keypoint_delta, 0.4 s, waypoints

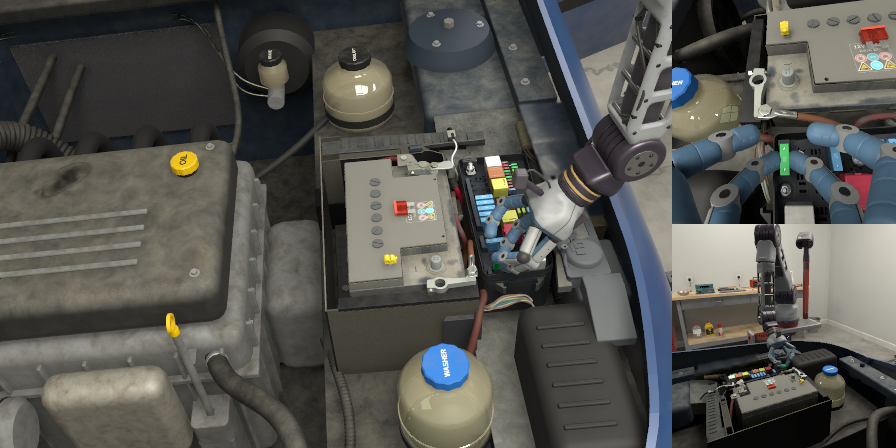R 157 886 765, -68 73 -9, -3 9 100, 38, tips 18 -27 131, 18 27 131, -18 10 146, -18 -9 146. Camera 889, -8 72 69, 99 11 0

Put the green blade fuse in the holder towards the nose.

R500499500498497500498497500t500500500i500500500m500480490r500519491
